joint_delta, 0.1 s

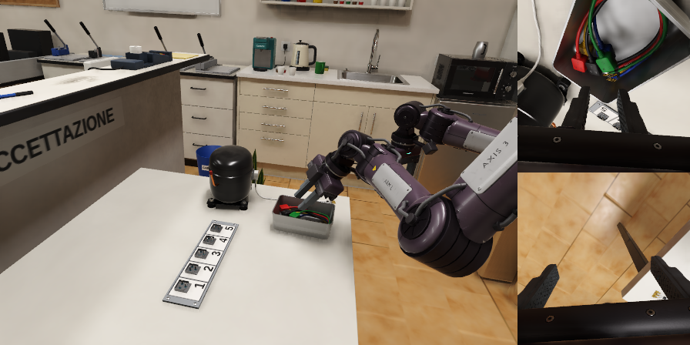R joints 18 -7 -23 81 4 -100 20, 512 -40 104, 0 0 -100, 0 100 0, 110. L joints 13 22 -34 91 32 -77 79, 561 254 94, 43 35 -84, -90 29 -33, 32. Torso joints 845. Camera -52 745 537, 78 -45 -43, -48 -88 5

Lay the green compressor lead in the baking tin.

L438527538608454476435540
